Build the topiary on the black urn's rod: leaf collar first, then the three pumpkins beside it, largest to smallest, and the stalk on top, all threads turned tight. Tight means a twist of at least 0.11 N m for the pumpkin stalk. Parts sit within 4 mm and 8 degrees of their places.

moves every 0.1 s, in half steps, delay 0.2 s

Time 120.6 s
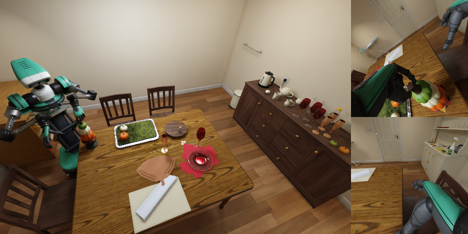C543 R270770459557582497495500400096t515477617i521617618m504617619r487618615l472615595e169763462 L296763511500600500447500585005t501470624i530444625m507456569r490459562l479459556e288758605

Lt513504500i488497500
Lt508498499i493503499
Lt504491499i499509499
Lt501487498i501513498
Lt499489498i502512498
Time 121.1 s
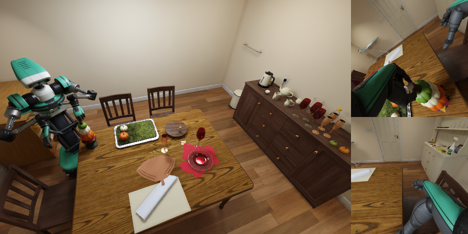C543 R270770459557582497495500400096t515477617i521617618m504617619r487618615l472615595e169763462 L296763511500600500447500585011t516474623i516440624m507456569r490459562l479459556e288758605

Lt498490498i502511497
Lt497489497i503511496
Lt497489497i504511496
Lt497488497i504511496
Lt497487498i504512496
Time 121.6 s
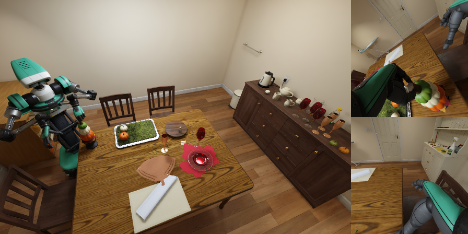C543 R270770459557582497495500400096t515477617i521617618m504617619r487618615l472615595e169763462 L296763511500600500447500585009t513472624i518442625m507456569r490459562l479459556e288758605

Lt498486498
Lt499486498i501513496
Li499513496
Lt497498500i503504500
Lt495501500i503501499
